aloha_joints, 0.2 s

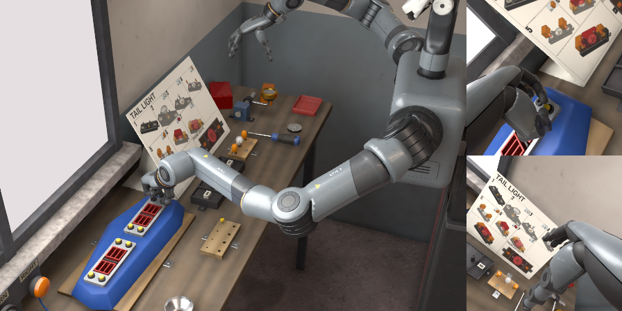R joints 59 80 -30 104 -104 83 -144, 558 -232 361, 0 0 -100, 100 0 0, 96, tips 17 -13 122, 29 106 123, 6 107 125, -18 107 121. L joints 48 42 -48 76 64 -46 2, 711 159 69, 3 -9 -100, -84 54 -8, 0, tips 16 -34 107, 25 -56 109, 6 -45 64, -14 -43 57. Torso joints 704. Base. Camera 129 1464 1181, 23 -80 -56, -96 -28 1
[0.830, 0.732, -0.838, 1.328, 1.121, -0.809, 0.034, 0.00, 0.016, -0.034, 0.107, 0.025, -0.056, 0.109, 0.006, -0.045, 0.064, -0.014, -0.043, 0.057, 1.026, 1.390, -0.532, 1.820, -1.822, 1.457, -2.508, 1.00, 0.017, -0.013, 0.122, 0.029, 0.106, 0.123, 0.006, 0.107, 0.125, -0.018, 0.107, 0.121, 0.704, 0.000, 0.000, 0.000]

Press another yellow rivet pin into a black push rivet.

[0.829, 0.710, -0.850, 1.285, 1.129, -0.797, 0.009, 0.00, 0.021, -0.056, 0.095, 0.024, -0.035, 0.094, 0.006, -0.045, 0.063, -0.013, -0.043, 0.057, 1.033, 1.379, -0.538, 1.808, -1.828, 1.460, -2.513, 1.00, 0.017, -0.013, 0.122, 0.029, 0.106, 0.124, 0.006, 0.107, 0.125, -0.018, 0.107, 0.121, 0.703, 0.000, 0.000, 0.000]
